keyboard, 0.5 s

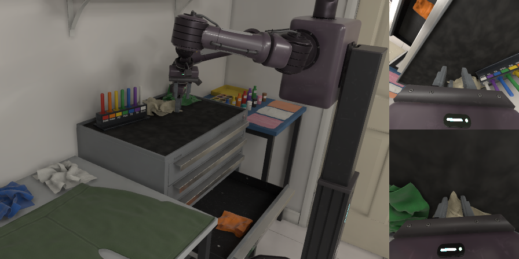R -42 572 1603, -4 100 1, -15 0 -99, 31. L -23 428 1363, -3 97 24, -99 0 -11, 37. Base. Camera 1545, 3 39 92, 100 -7 0

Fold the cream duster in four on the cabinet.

R> d1 x9
